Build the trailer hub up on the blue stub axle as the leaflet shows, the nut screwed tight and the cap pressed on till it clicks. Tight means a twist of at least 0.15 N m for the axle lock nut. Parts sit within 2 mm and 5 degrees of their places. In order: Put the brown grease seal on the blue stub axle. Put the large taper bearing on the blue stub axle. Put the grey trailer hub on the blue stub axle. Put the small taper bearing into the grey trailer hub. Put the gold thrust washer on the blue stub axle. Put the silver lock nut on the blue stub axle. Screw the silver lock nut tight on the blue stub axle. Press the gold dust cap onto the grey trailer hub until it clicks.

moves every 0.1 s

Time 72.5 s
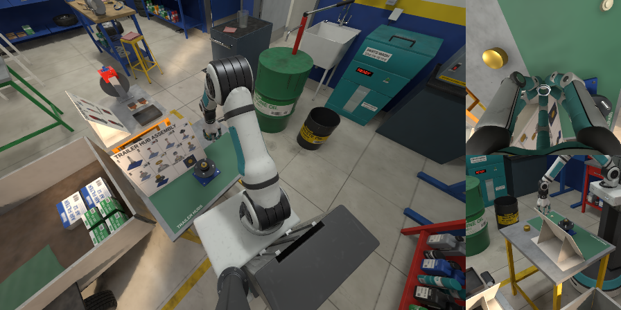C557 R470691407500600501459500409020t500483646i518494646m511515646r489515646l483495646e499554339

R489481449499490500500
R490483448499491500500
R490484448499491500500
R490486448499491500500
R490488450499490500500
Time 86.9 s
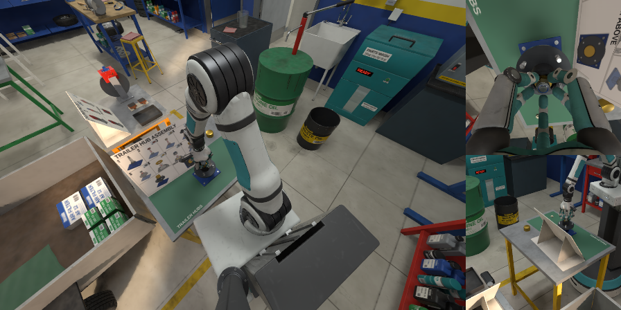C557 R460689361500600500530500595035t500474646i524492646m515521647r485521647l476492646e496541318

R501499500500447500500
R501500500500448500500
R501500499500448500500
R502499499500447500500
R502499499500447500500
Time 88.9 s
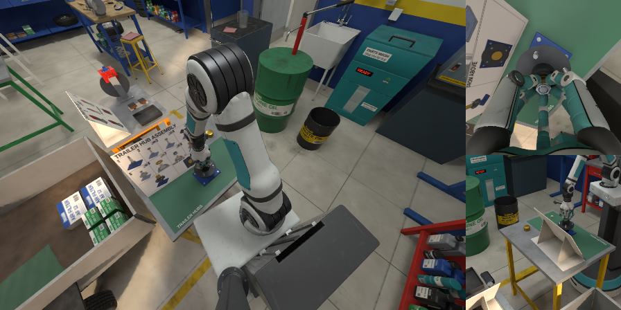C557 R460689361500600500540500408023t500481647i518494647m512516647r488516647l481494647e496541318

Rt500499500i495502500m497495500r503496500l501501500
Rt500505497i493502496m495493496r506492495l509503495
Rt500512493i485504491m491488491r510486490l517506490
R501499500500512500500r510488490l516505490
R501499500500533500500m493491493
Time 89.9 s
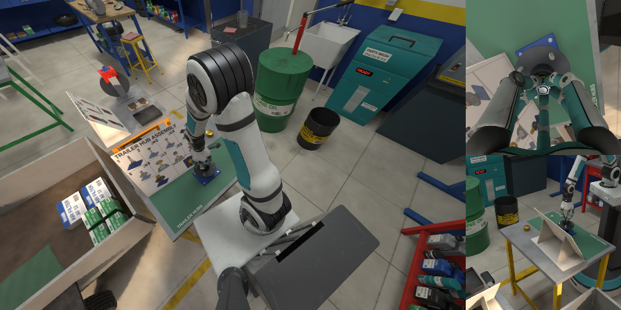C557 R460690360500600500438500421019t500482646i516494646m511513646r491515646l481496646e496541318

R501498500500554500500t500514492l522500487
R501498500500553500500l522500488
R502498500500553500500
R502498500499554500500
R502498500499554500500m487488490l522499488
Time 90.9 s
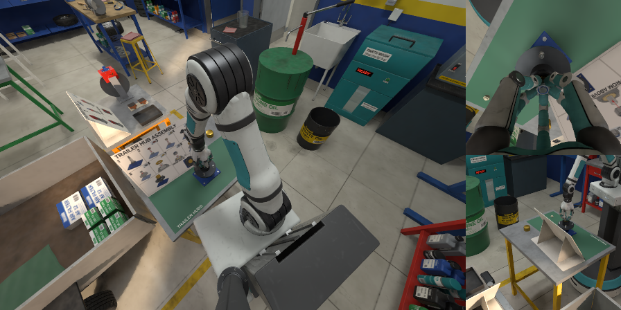C557 R460690360500600500451500587019t500481646i516494646m510513646r490514646l482495646e496541318

R503498500499553500500
R502498500499554500500
R503498499500554500500
R503498499500553500500m487489491l523498487
R503498499500553500500
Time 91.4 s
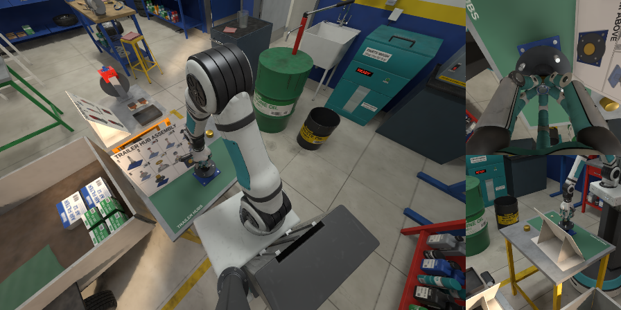C557 R460690361500600500545500590019t500481646i516494646m510513646r490514646l482494646e495541318

R502498499500554500500
R502498499500554500500
R502498499500554501500
R502498499500553500500
R502498499500553500500i482504489m490488491l523501487
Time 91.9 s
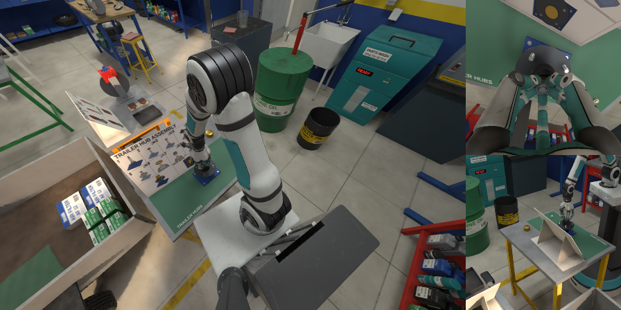C557 R460690361500600500598500522019t500480646i516496646m508514646r488513646l482493646e495541318

R502498498500553500500t500511495i488502493m493492495r507489493l515501492
R501498499500554500500t500503499i497500499m499498499r502497499l504500499
R501498499500549500500t500499500i501500500m500501500r500501500l499500500
R501498499500529500500r499500500
Rt500499499i501500499m500501499r499500499l500499499
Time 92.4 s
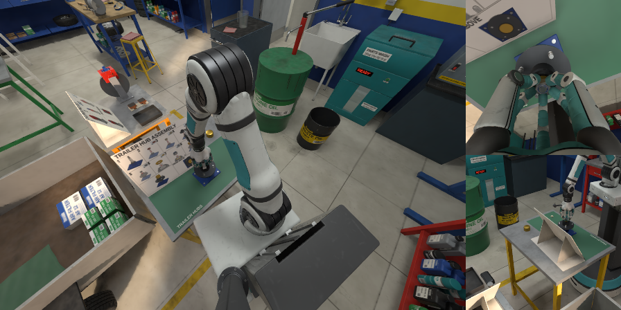C557 R460690360500600500581500442023t500478647i518495646m510515646r488515647l480493647e495541318

R501499500500499500500r499500499l500499499
R501499500500492500500t500497499i503499499m502503499r497503499l497498499
R501499500500474500500t500494500i506498500m505506500r496506500l495498500
R501499499500456500500t500496500m505505501
R502500499500448500500i504498501r499504500l497500500
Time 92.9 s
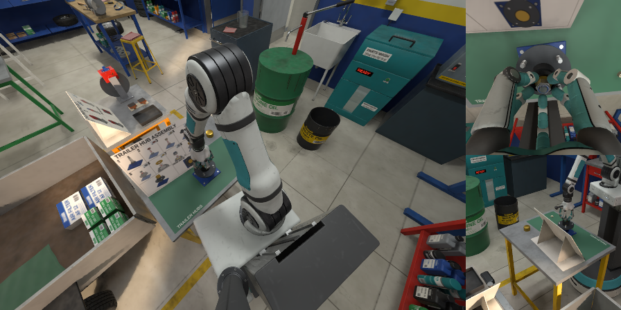C557 R460690360500600500599500483035t500473646i524493646m514520646r484520646l476491646e495541318

R502499500500447501500r500502500l499501500
R501499500500447501500
R501499500500447500500
R502500500500447500500
R502499500500447500500
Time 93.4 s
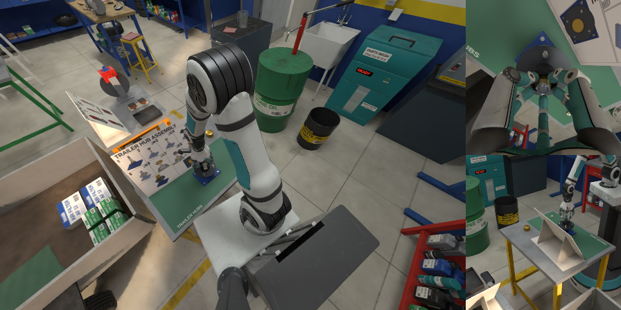C557 R460690361500600500569500572036t500474646i524492646m515521646r485521646l475492646e495541318

R501499499501448500500
R501499499501447500500
R501499500500447500500
R501499500500447500500
R501499500500447500500
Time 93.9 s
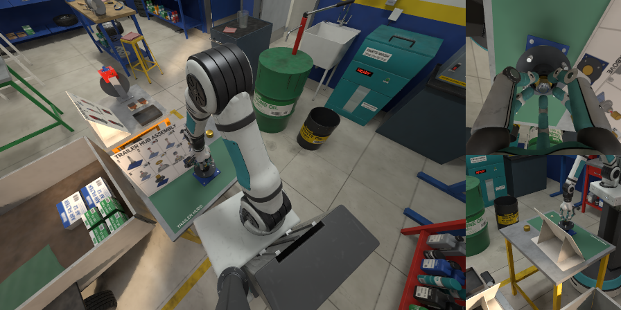C557 R460690361500600500489500599036t500474646i524492646m515521646r485521646l475492646e495541318

R502499499500447500500
R502499500500448500500
R501499500500448500500
R501499500500447500500
R501499499500447500500
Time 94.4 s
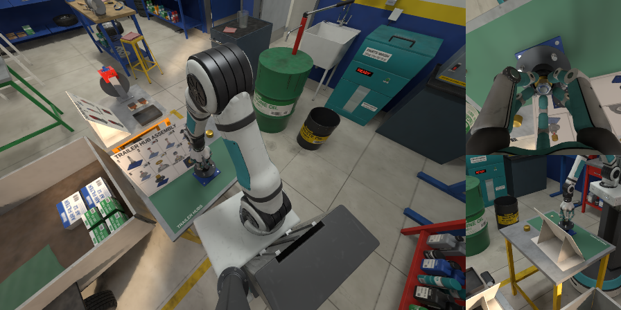C557 R460690361500600500412500547036t500474646i524492646m515521646r485521646l475492646e495541318

R502499499500447500500
R501499500500447500500
R501500500500447500500
R501500500500447500500
R502499500501447500500
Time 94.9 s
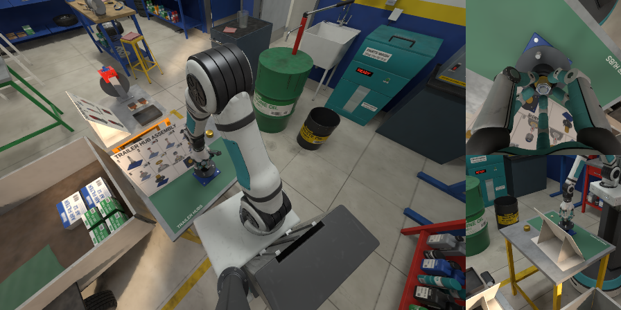C557 R460690360500600500411500454036t500474646i524492646m515521646r485521646l475492646e495541318

R502499500501447500500
R501499499500447500500
R501499499500447500500
R501499500500447500500m500499500
R502499500500448500500t500504500i496501500m498497500r502497500l504501500
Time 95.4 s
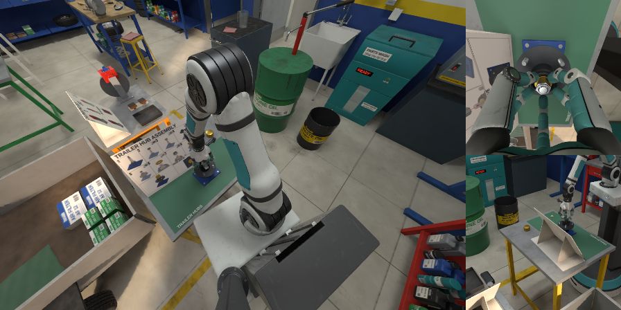C557 R460690360500600500489500401036t500474646i524492646m515521646r485521646l475492646e495541318

R501499500500448501500t500507500i493502500m496494500r504495500l507502500
R501499499500463501500t500510500i490503500m494492500r506492500l510503500
R502499499500483500500t500502500i497501499m498497499r502497499l504501499
Rt500505497i491503495m494492495r505493495l509503495
Rt500508494i487504491m492488491r508490492l513505491
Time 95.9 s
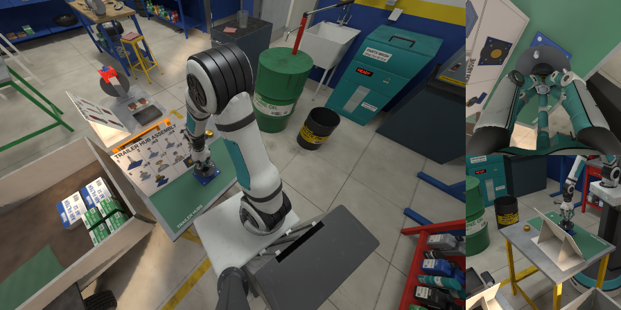C557 R460690360500600500541500409022t500481646i518494646m511516646r488515645l482494646e495541318

R501499500500501500500l512505492
R501498500500516500500t500507496i489504493m493489493r507492494l511504493
R501498500500537501500i489504494r507492495l511504494
R501498500500550501500i489505494
R501498500500553500500t500508496i488505493r507491494l512504493
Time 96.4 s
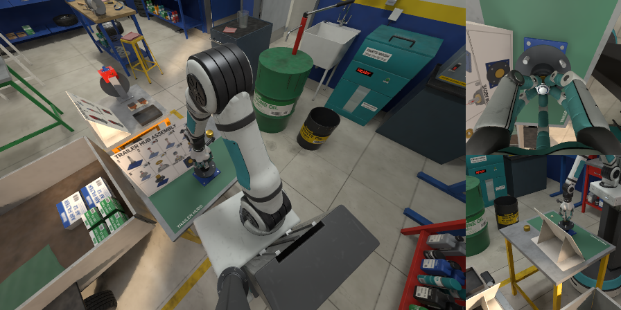C557 R460690360500600500488500401021t500482645i517494645m511515646r489515645l483494645e495541318

R501498500500553500500t500510495i485506491m490486491r509488492l516505491
R501498500500553500500t500511494i483507490m489485489r510487491l517505490
R501498500500553500500
R501498500500553500500
R502498500500554500500
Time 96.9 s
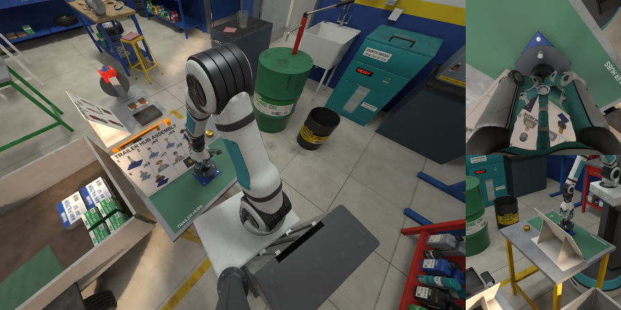C557 R460690360500600500411500454020t500482645i517494645m511515645r490515645l483495645e495541318

R502498500500554500500r509487491
R502498500500553500500
R502498500500553500500
R502498500500553500500
R502498500500553501500
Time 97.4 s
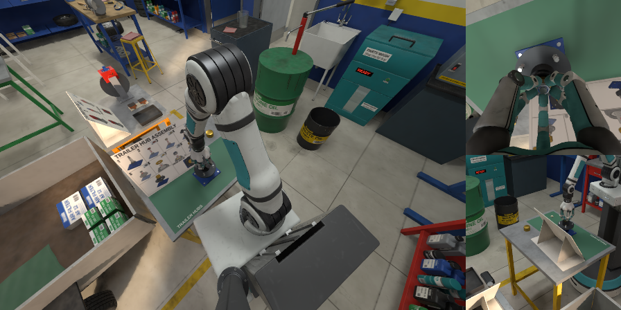C557 R460690360500600500412500548020t500482645i517494645m511515645r489515645l483495645e495541318

R502498500500554501500
R502498500499554500500
R502498500499553500500i484508489l516504490
R502498500500553500500
R502498500500553500500
